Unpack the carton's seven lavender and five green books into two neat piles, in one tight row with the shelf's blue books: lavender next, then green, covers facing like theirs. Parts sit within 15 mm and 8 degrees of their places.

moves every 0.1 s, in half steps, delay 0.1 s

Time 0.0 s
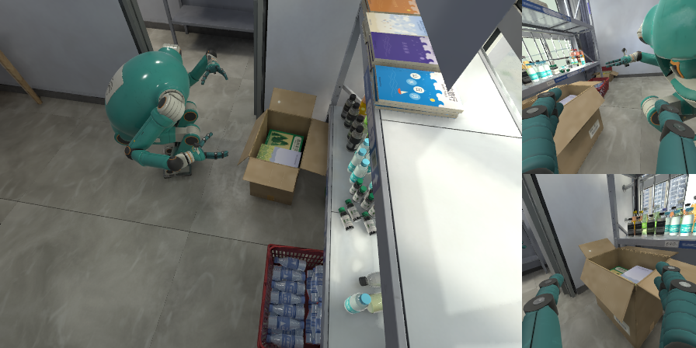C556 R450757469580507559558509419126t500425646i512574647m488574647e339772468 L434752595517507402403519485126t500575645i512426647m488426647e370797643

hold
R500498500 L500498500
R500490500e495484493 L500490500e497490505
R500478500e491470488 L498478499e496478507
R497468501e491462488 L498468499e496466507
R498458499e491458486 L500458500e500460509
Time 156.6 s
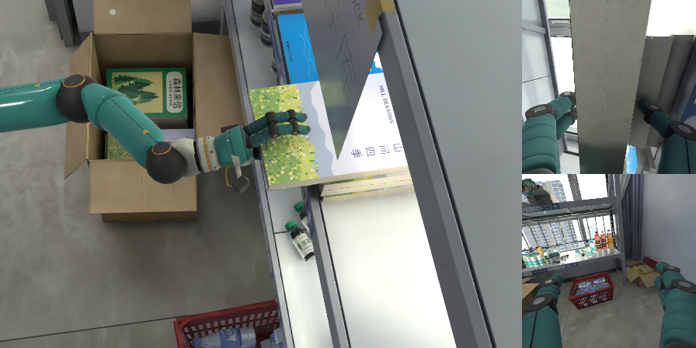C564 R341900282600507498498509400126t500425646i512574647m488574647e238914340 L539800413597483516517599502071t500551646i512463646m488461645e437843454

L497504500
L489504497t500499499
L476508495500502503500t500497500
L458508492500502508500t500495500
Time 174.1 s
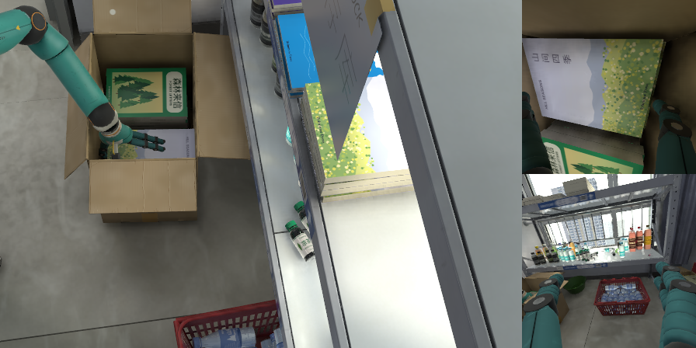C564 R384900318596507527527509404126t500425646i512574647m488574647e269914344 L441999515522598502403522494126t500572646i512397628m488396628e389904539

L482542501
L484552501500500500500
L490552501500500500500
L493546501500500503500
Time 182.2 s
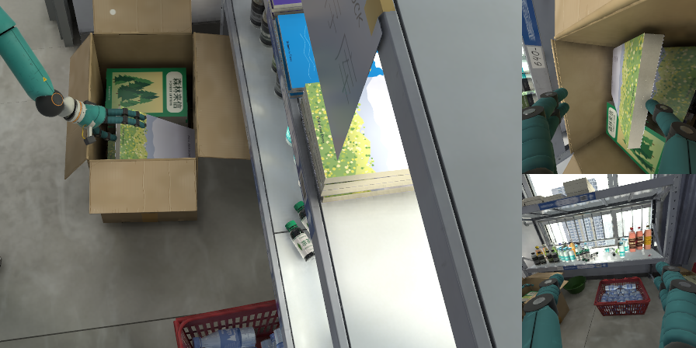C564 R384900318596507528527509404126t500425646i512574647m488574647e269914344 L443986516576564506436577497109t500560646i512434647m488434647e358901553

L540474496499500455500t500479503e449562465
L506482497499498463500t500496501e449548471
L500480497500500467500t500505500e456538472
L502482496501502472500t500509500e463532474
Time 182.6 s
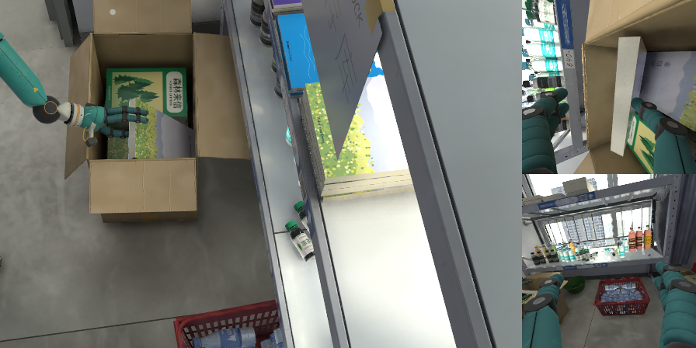C564 R384900318596507527527509404126t500425646i512574647m488574647e269914344 L448982516590543506457590497091t500543650i512434647m488434647e348911548

L500482497503500476500t500511499
L500488497502500485500t500512498
Lt500512497
L503498500t500510497
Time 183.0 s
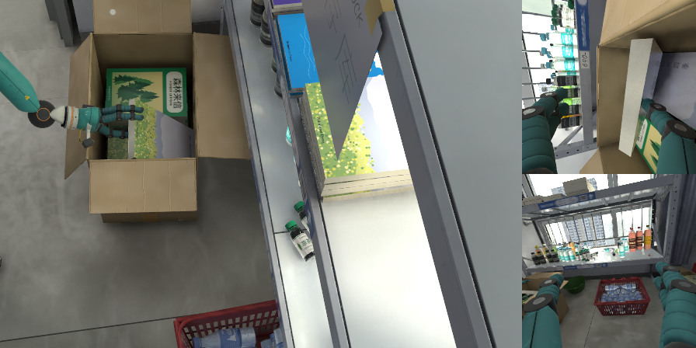C564 R384900318596507527527509404126t500425646i512574647m488574647e269914344 L447979516595531507469595498108t500559648i512434647m488434647e342916544

Lt500508498
Lt500505499
hold
hold
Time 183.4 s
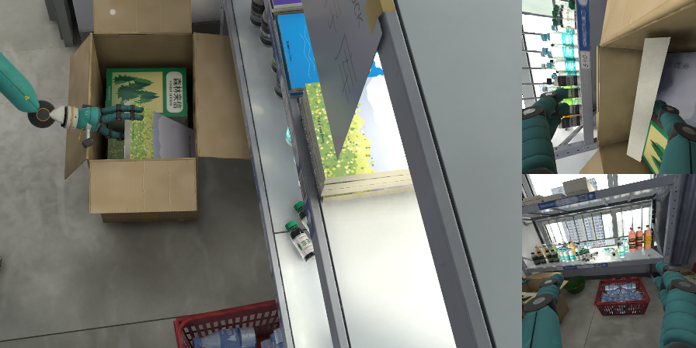C564 R384900318596507527527509404126t500425646i512574647m488574647e269914344 L447979516595530507470595498121t500572644i512434647m488434647e342916544

Lt500497502
Lt500495502i500503500m500504500
L506502500500500506500t500494502i500511500m500511500
L508506500499500511500t500495502i500511500m500511500
L511508501499500511500i500511500m500511500
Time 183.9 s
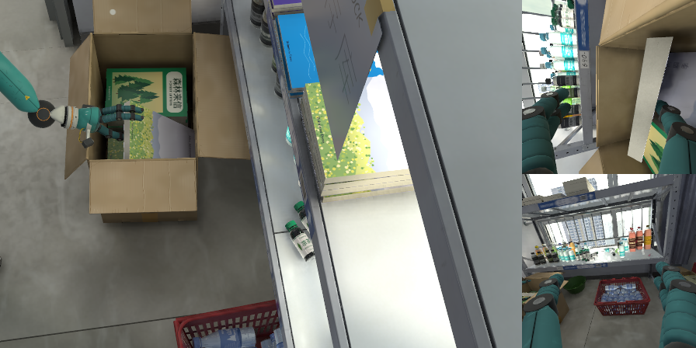C564 R384900318596507528527509404126t500425646i512574647m488574647e269914344 L447980516594532507468595498117t500573644i512438647m488439647e342916544

L511508501501500513500i500511500m500511500
L510508502499500514500t500496501i500511500m500511500
L510508502499500514500i500511500m500511500
L510508502499500514500i500511500m500511500
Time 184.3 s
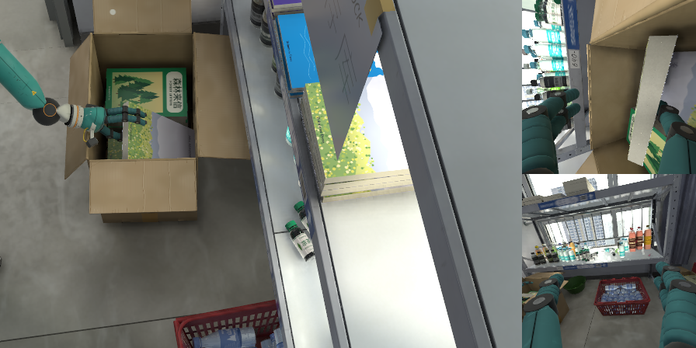C564 R384900318596507527527509404126t500425646i512574647m488574647e269914344 L449982516590543506457590497102t500573644i512454647m488454647e347913546

L510508502499500514500i500512500m500512500
L508508500502502514500i500512500m500512500
L508508500502502514500i500512500m500511500
L510508502499500514500t500482502i500502499m500502499
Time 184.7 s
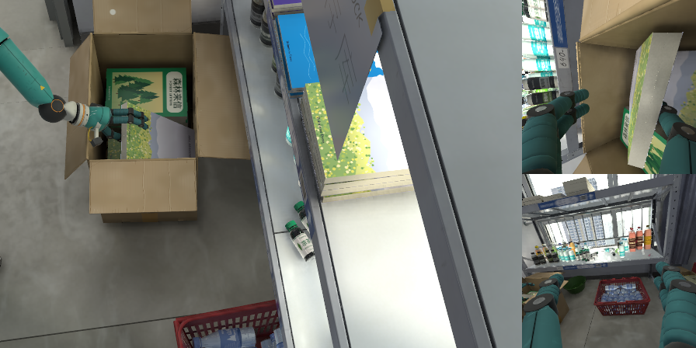C564 R384900318596507527527509404126t500425646i512574647m488574647e269914344 L450984516586551506449586497089t500572644i512466647m488466647e352910548

L510508502499500514500t500471503i500507498m500507498
L510508502501500516500t500462501i500513496m500514496
L510506502501500516500t500467499i500515496m500516496
L510506502499500514500t500472496i500521494m500521494
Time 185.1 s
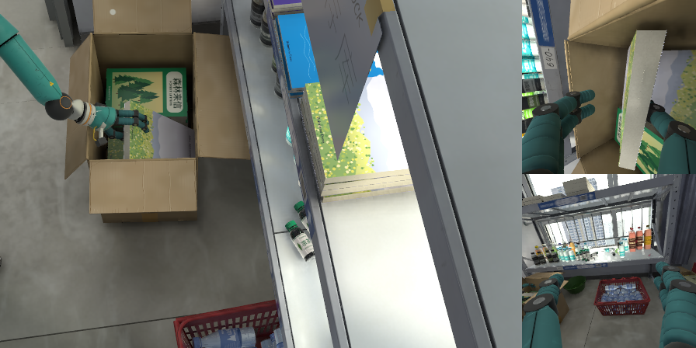C564 R384900318596507527527509404126t500425646i512574647m488574647e269914344 L452987516580560506440580496057t500550647i512475645m488475645e358907550

L508510503501500513500t500472491i500521494m500521494
L513514502500500508500t500477492i500519496m500518496
L517522504t500498501i500480506m500480506e522506491
L528532504i500476505m500476505
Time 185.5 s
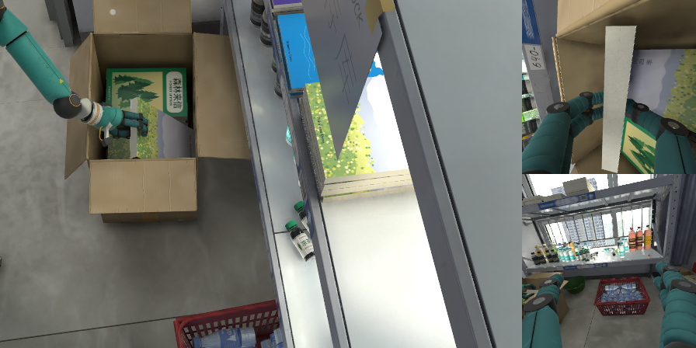C564 R384900318596507528527509404126t500425646i512574647m488574647e269914344 L453989516574567505434575495019t500528644i512491642m488491642e364905550

L532538503t500500503i500475504m500475504
L518522499i500491501m500491501
L506506500i500502499m500501499
Lm500505499
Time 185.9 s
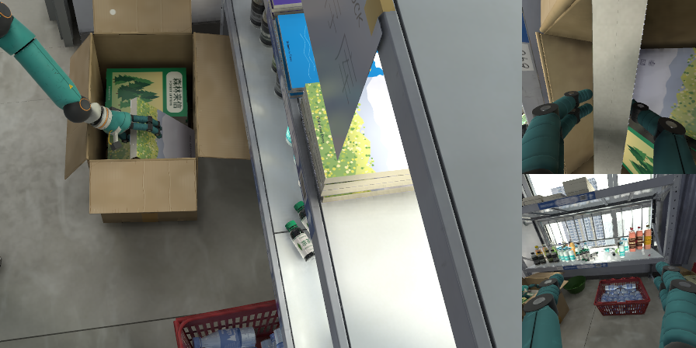C564 R384900318596507527527509404126t500425646i512574647m488574647e269914344 L458995516574567505433574495045t500530647i512468648m488468648e367909546

Lt500496499
L503500500t500495499i500504500m500504500
L511510501t500496499i500505500m500505500
L518518502t500497499m500505500
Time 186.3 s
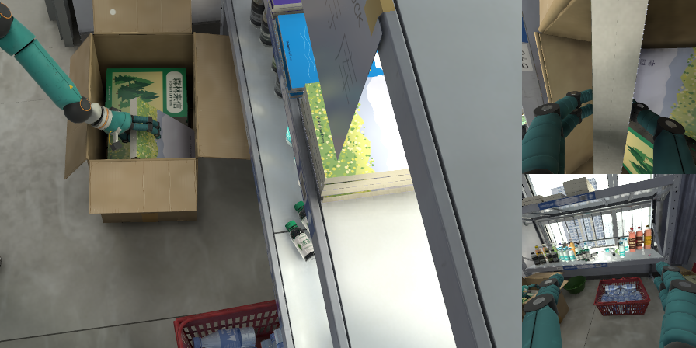C564 R384900318596507527527509404126t500425646i512574647m488574647e269914344 L458996516574567505433574495039t500530647i512473646m488473647e367909546

L513514502i500505500m500505500
Li500504500m500505500
L503498500t500498499i500504500m500505500
Li500504500m500505500
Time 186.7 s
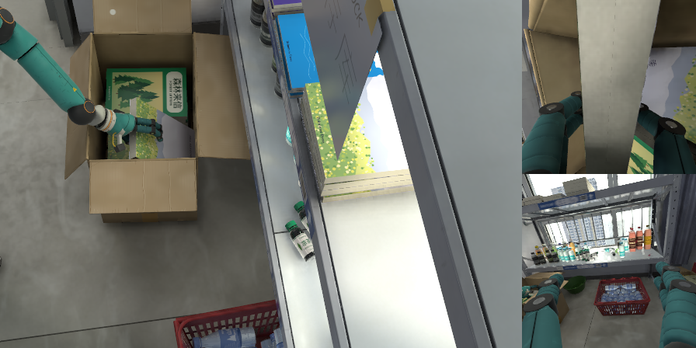C564 R384900318596507527527509404126t500425646i512574647m488574647e269914344 L460999517574567505433574495033t500530646i512479646m488480647e369912544

Lt500498499i500504500m500505500
Lt500499499i500504500m500505500
L503496500i500504500m500505500
Lt500499500i500504500m500505500
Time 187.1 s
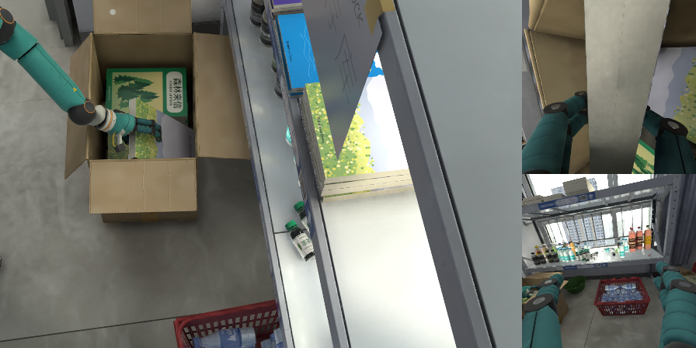C564 R384900318596507528527509404126t500425646i512574647m488574647e269914344 L461999517574567505433574495031t500532646i512483646m488485647e369912544

L501496501501502499500t500499500i500505500m500505500
Lt500499500i500505500m500505500
Lt500499500i500505500m500505500
Lt500499499i500505500m500505500
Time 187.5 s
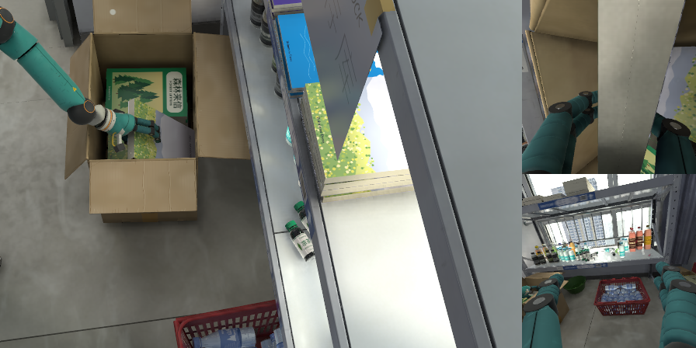C564 R384900318596507527527509404126t500425646i512574647m488574647e269914344 L460998517574567505433574496029t500536646i512488646m488490647e368911544

L503496500t500499499i500505500m500504500
Lt500499500i500505500
Lt500490499i500504498m500504498
Lt500479496i500509495m500511494
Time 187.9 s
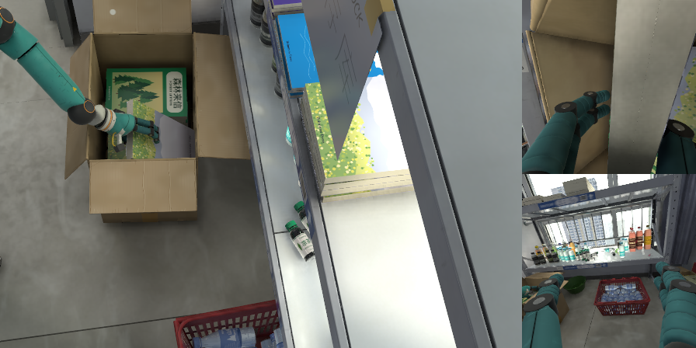C564 R384900318596507527527509404126t500425646i512574647m488574647e269914344 L461998517574567505433574496028t500539646i512494647m488495647e368911544

Lt500469491i500515491m500517490
Lt500470490i500515491m500517490
L501494501t500470490i500517491m500519490
L500492500
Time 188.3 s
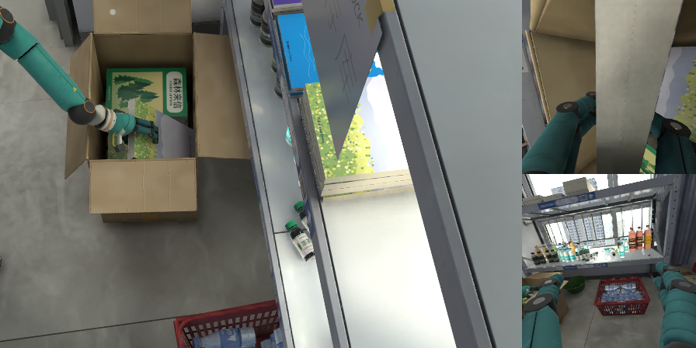C564 R384900318596507527527509404126t500425646i512574647m488574647e269914344 L461998517574567505433574496018t500533645i512498644m488498645e369911544

L492476500
L483456499m500519489
L483438499
L485424498i500518489m500521487e500444533
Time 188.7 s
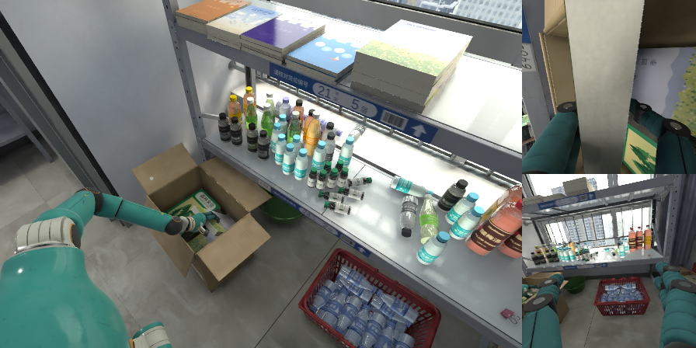C549 R508681221557507582582509443126t500425646i512574647m488574647e403695168 L440774422554567551451574454019t500533645i512497645m488497646e350689387

L492412492502498498500e481436527
L494404494504498496500e481432527
L496400496e485426527
L498396496504500496500e491416526
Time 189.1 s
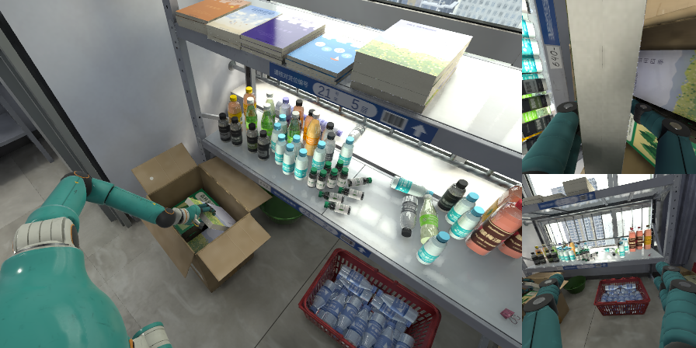C549 R509682221557507582582509443126t500425646i512574647m488574647e403695168 L438755420554566552452575455019t500533645i512497645m488497646e346675393

L500392498
L500394498504502496500
L506402494504504496500
L515412487504508496500
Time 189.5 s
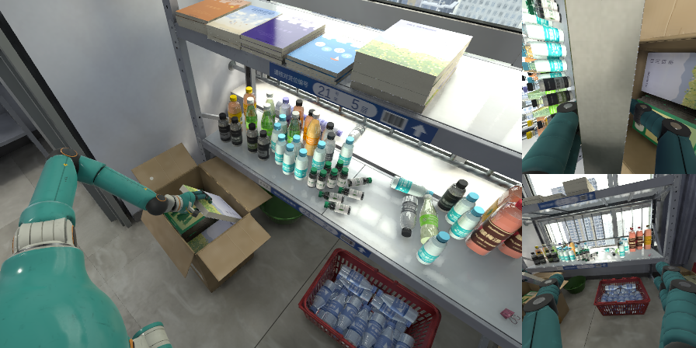C549 R508681221557507582582509443126t500425646i512574647m488574647e403695168 L439732420556564552453577457019t500533645i512497645m488497646e345655399

L531428476504516496500
L546444466504524496500
L556456457504530498500
L562460453504532498500e520496507
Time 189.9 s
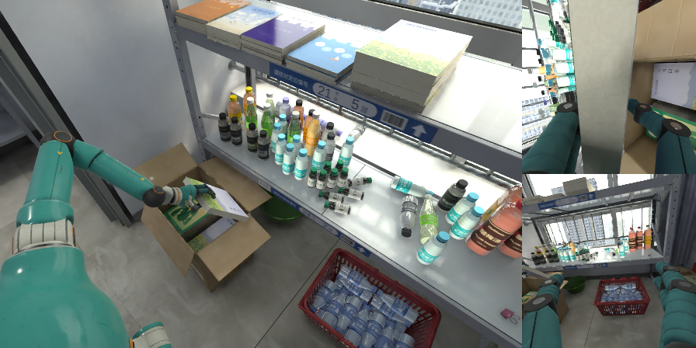C549 R509681221557507582582509443126t500425646i512574647m488574647e403695168 L447718413565562545449578465019t500533645i512497645m488497646e348640401

L564464453502534496500e516506505
L566464453502534496500e518512509
L564466453502534496500e525508511
Re500502500 L566464453502536496500e526508509
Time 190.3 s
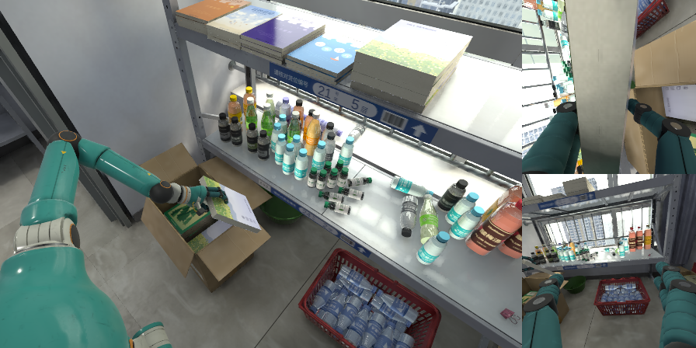C549 R508681221557507582582509443126t500425646i512574647m488574647e403695168 L461711402575560527443580480019t500533645i512497645m488497646e352641402

L564464455500534496500t500472491m500522486e528508509
L566462455500534496500e537506510
L566462453500536496500
L566462453500536496500
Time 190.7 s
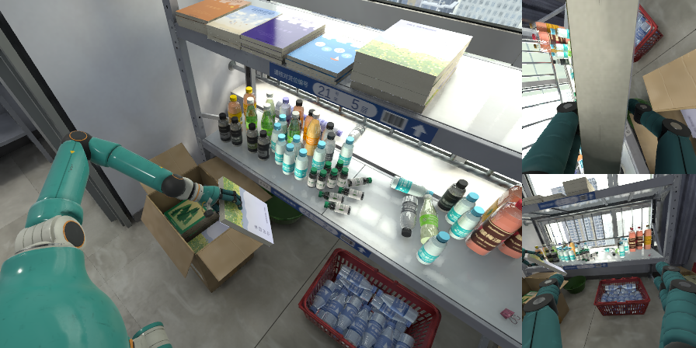C549 R509681221557507582582509443126t500425646i512574647m488574647e403695168 L476704392581558506442581495019t500533645i512497645m488498646e359643404

L566460453500534496500
L566460453502534494500
L566460453500536494500e562494507
L562464455500534496500e564494505
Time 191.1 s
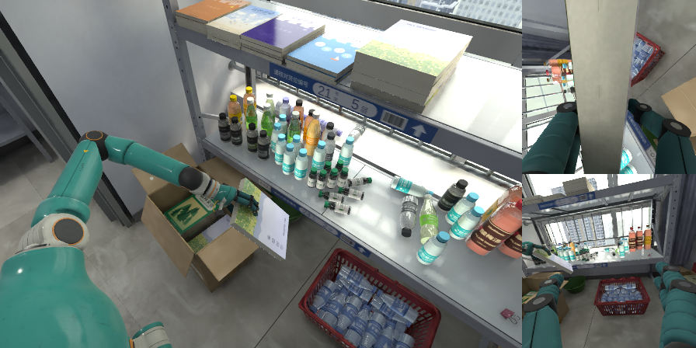C549 R509681221557507582582509443126t500425646i512574647m488574647e403696168 L491696381581556485445583510019t500533645i512497645m488498646e371645407

L539472472500522496500e538498502
Le512500499
hold
L498494500
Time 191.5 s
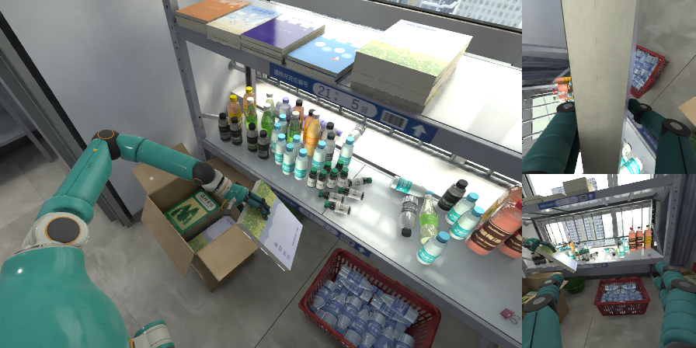C549 R508681221557507582582509443126t500425646i512574647m488574647e403695168 L498693376579555474447583516019t500533645i512497645m488498646e380645407

hold
L500494498500500496500 B500499499
B499495491
L498496500 B498488477
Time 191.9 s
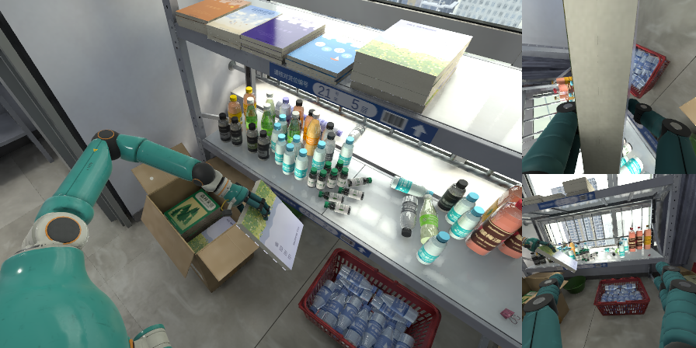C549 R508681219557507582581509442126t500425646i512574647m488574647e403695168 L499693374580554474448584517019t500533645i512497645m488498646e381645407

B496480462
B495474450
B494471443
B493471442
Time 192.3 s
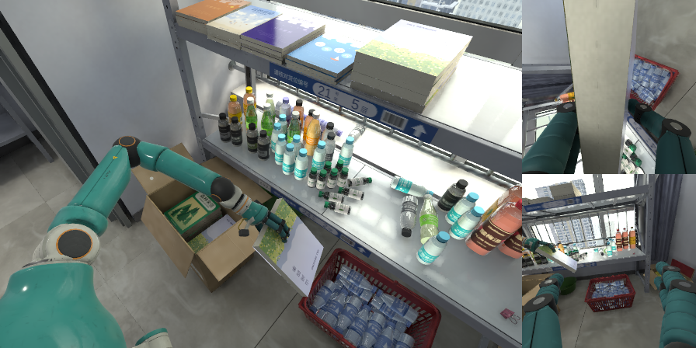C549 R506681197567507574574509433126t500425646i512574647m488574647e396695160 L515693351576554464451584523019t500533645i512497645m488498646e398645400

B494473447
B495478456
Li500519488m500523485 B497484469
B498492485
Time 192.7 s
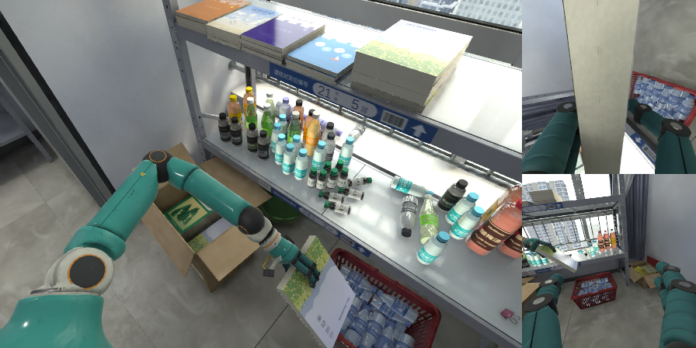C549 R498682168577507563563509422126t500425646i512574647m488574647e383695148 L531693320570555453455584530019t500533645i512497645m488498646e424645385

hold
hold
hold
hold
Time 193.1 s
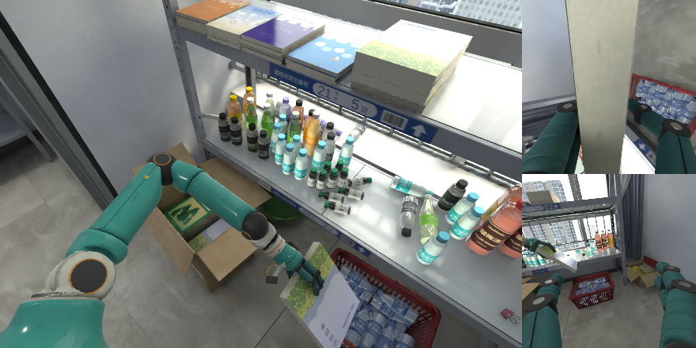C549 R497681166578507562561509422126t500425646i512574647m488574647e381695146 L531693317569554452455584531019t500533645i512497645m488498646e427645382

hold
hold
L499452510496486492500
L497410522493472486500
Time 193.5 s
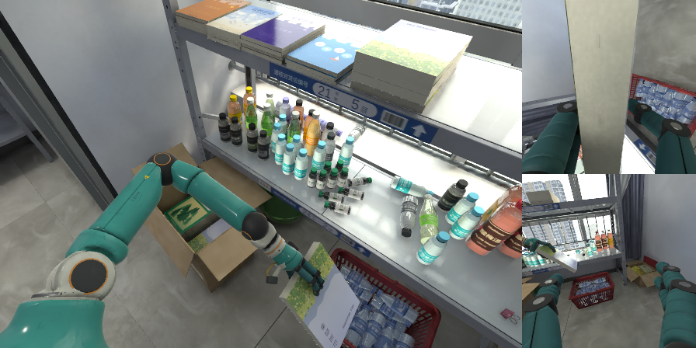C549 R497681166578507562561509422126t500425646i512574647m488574647e381695146 L531692317570554453455584530019t500533645i512497645m488498646e427645382

L497390524493468482500
L499394524491468480500
L499394524491468480500
L497392522493468480500
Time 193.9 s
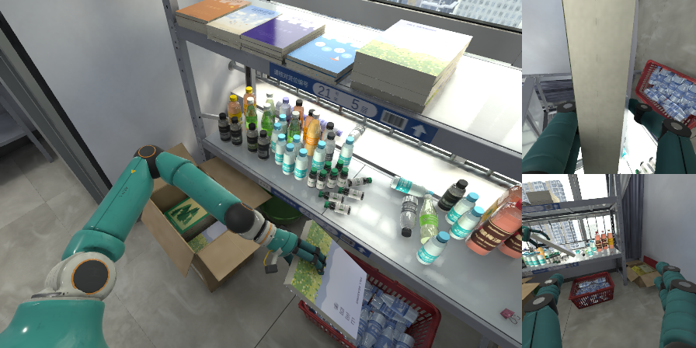C549 R497681166578507562561509422126t500425646i512574647m488574647e381695146 L531669323585543469460590515019t500534645i512497645m488498646e420639383

L499392522495468480500
L499392522497468480500
L499394522497468480500
L499394522499468480500
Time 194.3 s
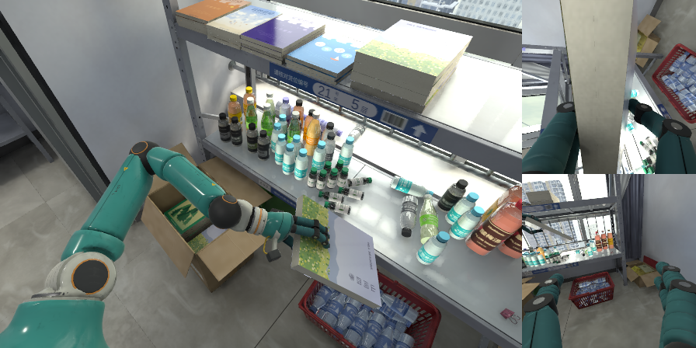C549 R497681166578507562561509422126t500425646i512574647m488574647e381695146 L531644329595530492470595502019t500534645i512497645m488498646e420635383

L499394522499468480500e536492492
L499394520501468480500
L499394520503468480500
L499394522503470480500
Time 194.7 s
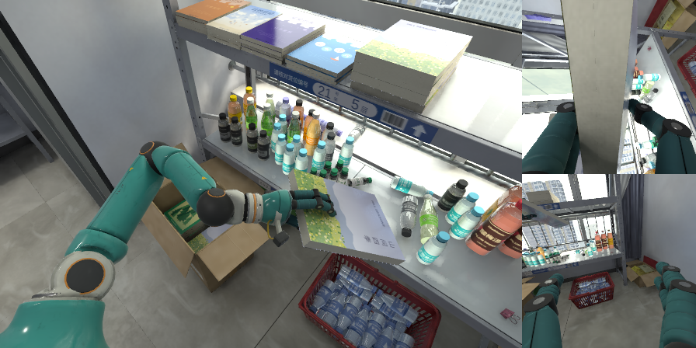C549 R497681166578507562561509422126t500425646i512574647m488574647e381696146 L531624334597519513481598497019t500534645i512497645m488498646e426634382

L499394522505470480500e561482475
L499396520505468480500e563474471
L499396520507468482500
L499394520507468482500
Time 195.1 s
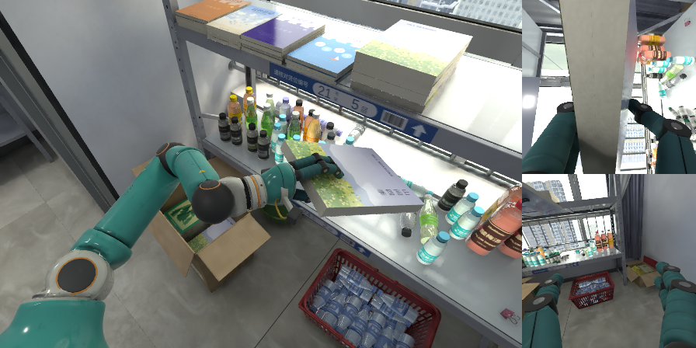C549 R497681166578507562561509422126t500425646i512574647m488574647e381696146 L531601340593507536494600497019t500534645i512497645m488498646e440631377

L499396520509468482500
L499396520511468481500
L499394520511468483500e536454464
L501396520511470483500t500471492m500523484e530450462
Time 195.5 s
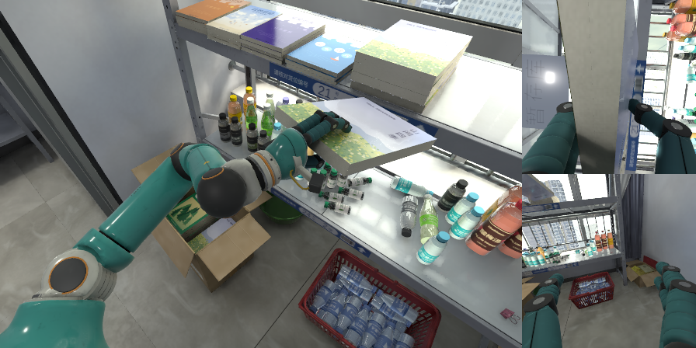C549 R497681166578507562561509422126t500425646i512574647m488574647e381696146 L531579345581495558504600503019t500534645i512497645m488498646e452624368

L499404518511472485500e522456467
L499420516511476487500
L499442510509484490500
L498464506508492494500
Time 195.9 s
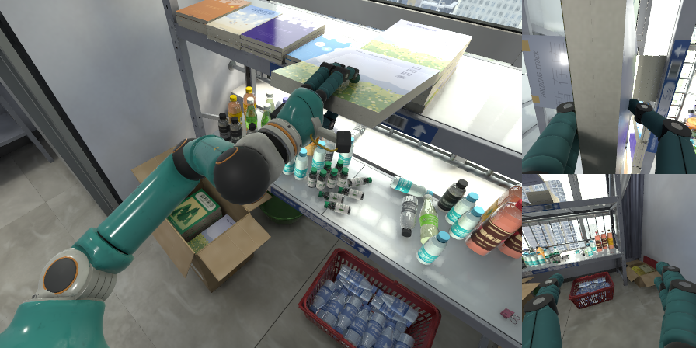C549 R497681166578507562561509422126t500425646i512574647m488574647e381696146 L531560350568485572511599511019t500534645i512497645m488498645e458613360

L500482502506496496500
L500490500
hold
hold
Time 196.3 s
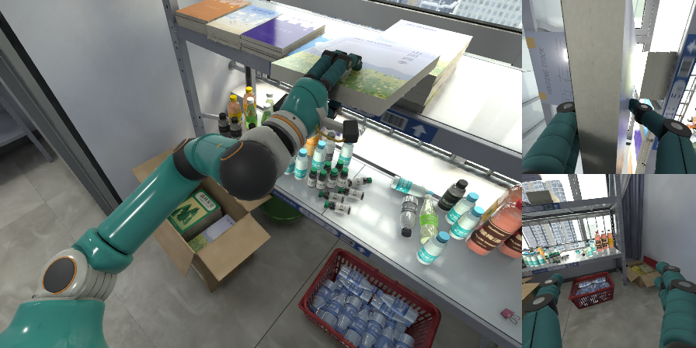C549 R497681166578507562561509422126t500425646i512574647m488574647e381696146 L532557351565483574512598513019t500534645i512497645m488499645e460612358

hold
L525502529504500496500
L553508557
L564512571506500496500
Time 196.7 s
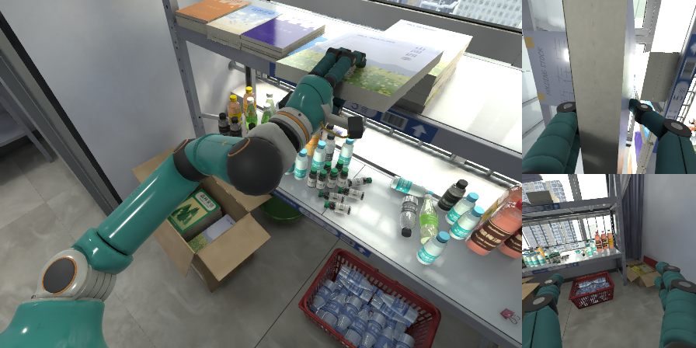C549 R497681166578507562561509422126t500425646i512574647m488574647e381696146 L537558357565482574513598513019t500534645i512497645m488499645e460614359

L560510569e493520514
L557508567508500496500e495516510
L559510567508500496500e504514502
L559512567506500496500e510512496
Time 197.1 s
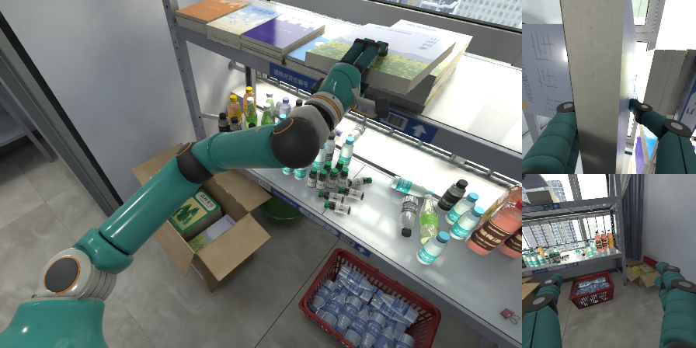C549 R497681166578507562561509422126t500425646i512574647m488574647e381695146 L549561370565479573514598515019t500534645i512497645m488499645e460616360

L555512563e510510494
L551514558504502496500e512508491
L547516552
L540522546
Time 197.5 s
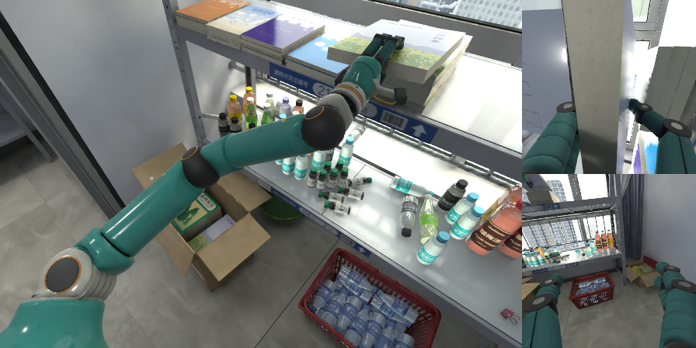C549 R497682166578507562561509422126t500425646i512574647m488574647e381696146 L563566385565478573516597516019t500535645i512497645m488499645e463619357

L534520536502500500500
L523522529500500502500
L517522519498500502500
L509526512496500502500
